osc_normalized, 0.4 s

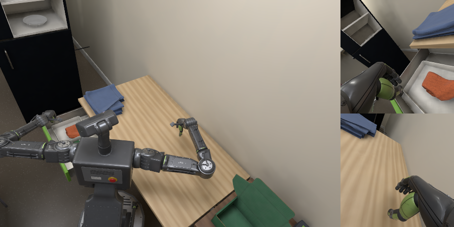R 372 -418 990, 0 0 -100, 99 17 0, 57, tips 15 10 125, 21 83 125, 4 83 125, -12 84 121, -27 86 109. L 446 468 872, 24 3 -97, -96 -18 -24, 4, tips 15 -38 124, 21 -57 125, 4 -57 125, -13 -57 122, -28 -59 110. Base. Camera -652 -202 2217, 69 -9 -72, 2 -99 14

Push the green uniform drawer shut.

[-0.002, 0.001, 0.001, 0.000, 0.000, 0.000, -0.19, 0.000, 0.000, 0.000, 0.000, 0.000, 0.000, 0.000, 0.000, 0.000, 0.000, 0.000, 0.000, 0.000, 0.000, 0.000, -0.132, 0.229, -0.038, 0.037, -0.178, -0.200, 0.94, -0.001, -0.014, -0.002, -0.003, 0.002, 0.003, 0.000, 0.006, -0.001, 0.000, 0.000, 0.000, 0.000, 0.000, 0.000, 0.000, 0.000, 0.000]
